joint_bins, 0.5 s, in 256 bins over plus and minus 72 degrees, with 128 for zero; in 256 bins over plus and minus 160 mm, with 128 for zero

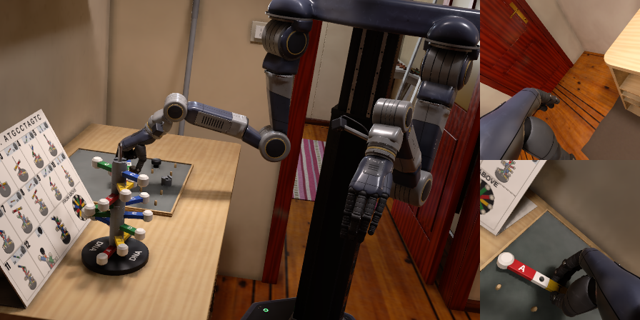R joints 35 2 24 100 -7 -65 10, 285 -549 810, 0 0 -100, 37 -93 0, 10, tips 15 33 124, 25 58 126, 7 59 125, -10 40 59, -21 40 53. L joints -9 18 -5 113 -7 -96 12, 472 126 951, 0 0 -100, -100 0 0, 96, tips 15 12 123, 21 -106 124, 4 -106 125, -13 -107 122, -28 -104 102. Torso joints 615. Base. Camera 1460 254 1417, -87 -35 -35, -41 90 12

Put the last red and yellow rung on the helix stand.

125 150 121 139 144 97 91 0 128 128 128 128 128 128 128 128 128 128 130 126 127 129 126 128 128 128 128 128 128 128 255 128 128 128 128 128 128 128 128 128 128 128 128 128 128 128 128 128 128 128
